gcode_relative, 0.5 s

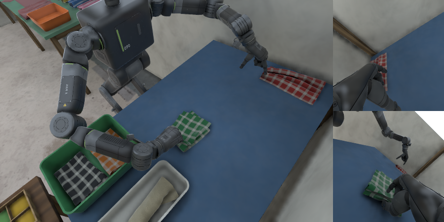R 478 -188 30, 0 40 -92, 0 92 40, 14, tips 15 27 124, 16 68 126, 7 44 67, -10 41 60, -21 40 55. L 569 312 107, 0 0 -100, -99 -17 0, 69, tips 15 11 123, 15 -104 124, 7 -43 74, -10 -40 66, -22 -39 60. Base. Camera 778 -454 740, -48 39 -79, 74 66 -12

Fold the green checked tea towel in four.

T1 G91 G1 X-0.2 Y-0.8 Z6.0 A-2.9 B-0.1 C0.0 S28.1
T1 M100 (thumb) 0.0 -1.4 0.5
T1 M100 (index) -0.5 1.5 -0.1
T1 M100 (middle) 0.0 0.0 4.0
T1 M100 (ring) 0.1 0.2 0.7
T1 M100 (little) -0.1 0.6 2.7
T2 G91 G1 X0.0 Y0.0 Z0.0 A0.0 B0.0 C0.0 S69.2
